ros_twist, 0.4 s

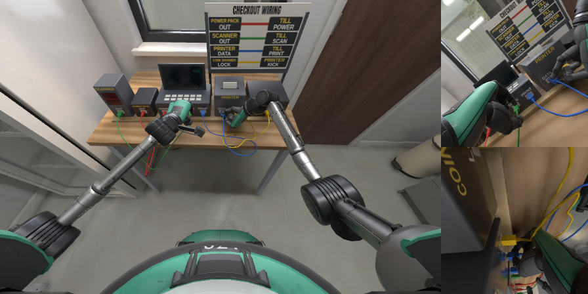R 626 -19 856, 61 76 -21, -33 0 -94, 0, tips 7 44 120, 15 64 127, 7 45 62, -10 43 56, -22 42 51. L 570 120 885, 50 -8 -86, -85 12 -51, 13, tips 15 -27 124, 15 -67 125, 6 -43 74, -10 -41 66, -21 -39 59. Base. Head 0 49. Camera 120 -1 1305, 58 0 -81, 0 -100 0

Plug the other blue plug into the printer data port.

right_twist: {linear: {x: 0.001, y: 0.005, z: 0.006}, angular: {x: 0.00, y: 0.00, z: 0.00}}
right_gripper: {position: 0.000}
right_thumb: {thumb_x: 0.000, thumb_y: 0.000, thumb_z: 0.000}
right_index: {index_x: 0.000, index_y: 0.000, index_z: 0.000}
right_middle: {middle_x: 0.000, middle_y: 0.000, middle_z: 0.000}
right_ring: {ring_x: 0.000, ring_y: 0.000, ring_z: 0.000}
right_little: {little_x: 0.000, little_y: 0.000, little_z: 0.000}
left_twist: {linear: {x: 0.000, y: 0.000, z: 0.000}, angular: {x: 0.00, y: 0.00, z: 0.00}}
left_gripper: {position: 0.013}
left_thumb: {thumb_x: 0.000, thumb_y: 0.000, thumb_z: 0.000}
left_index: {index_x: 0.000, index_y: 0.000, index_z: 0.000}
left_middle: {middle_x: 0.000, middle_y: 0.000, middle_z: 0.000}
left_ring: {ring_x: 0.000, ring_y: 0.000, ring_z: 0.000}
left_little: {little_x: 0.000, little_y: 0.000, little_z: 0.000}
cmd_vel: {linear: {x: 0.000, y: 0.000}, angular: {z: 0.000}}
head: {pan: 0.00, tilt: 0.00}
